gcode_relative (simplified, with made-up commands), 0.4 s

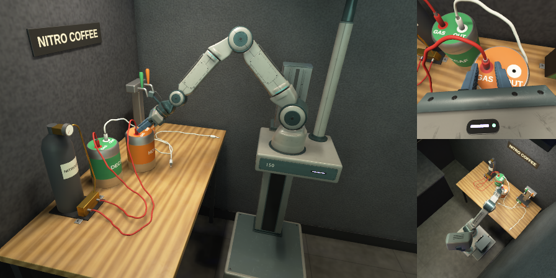R 182 -661 221, 24 -73 -64, -95 -31 0, 30. Base. Camera 1192 -129 738, -87 -19 -45, -23 97 4

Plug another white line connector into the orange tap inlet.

G91 G1 X-10.2 Y22.1 Z6.5 A6.4 B9.6 C1.6 S30.3
